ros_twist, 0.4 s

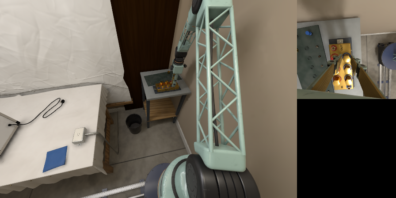R 846 -243 91, 0 0 -100, -98 22 0, 38. Camera 55 194 859, 63 -13 -77, -20 -98 0

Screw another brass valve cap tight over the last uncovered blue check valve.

twist: {linear: {x: 0.000, y: -0.001, z: 0.000}, angular: {x: 0.00, y: 0.00, z: 1.44}}
gripper: {position: 0.022}
